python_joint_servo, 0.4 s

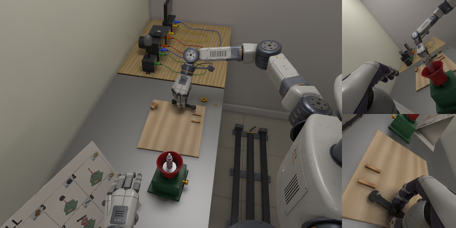R joints 96 72 -104 79 130 -73 -80, 517 -422 38, 0 0 -100, 20 98 0, 20, tips 15 29 124, 24 64 125, 7 63 126, -10 40 63, -21 39 57. L joints 58 52 -38 98 123 -64 -47, 538 150 203, 10 -57 -82, -15 81 -57, 96, tips 15 12 123, 21 -106 124, 4 -106 125, -13 -107 122, -28 -104 102. Torso joints 627. Base. Camera 375 408 835, 17 -67 -72, -97 -24 0
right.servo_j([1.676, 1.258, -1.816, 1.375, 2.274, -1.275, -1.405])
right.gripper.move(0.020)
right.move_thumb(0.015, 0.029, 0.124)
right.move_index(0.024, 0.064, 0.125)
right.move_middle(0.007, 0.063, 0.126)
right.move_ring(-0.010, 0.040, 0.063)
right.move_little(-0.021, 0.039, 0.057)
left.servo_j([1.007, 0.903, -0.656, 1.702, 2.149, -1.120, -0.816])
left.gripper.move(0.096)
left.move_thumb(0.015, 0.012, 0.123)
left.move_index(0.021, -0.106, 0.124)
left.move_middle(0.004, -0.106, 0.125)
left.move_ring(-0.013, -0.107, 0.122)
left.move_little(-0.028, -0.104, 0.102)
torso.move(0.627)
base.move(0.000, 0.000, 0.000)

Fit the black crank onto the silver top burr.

right.servo_j([1.683, 1.252, -1.810, 1.385, 2.272, -1.288, -1.402])
right.gripper.move(0.004)
right.move_thumb(0.017, 0.051, 0.117)
right.move_index(0.022, 0.053, 0.122)
right.move_middle(0.006, 0.050, 0.121)
right.move_ring(-0.010, 0.040, 0.060)
right.move_little(-0.020, 0.040, 0.054)
left.servo_j([1.007, 0.904, -0.656, 1.702, 2.149, -1.120, -0.816])
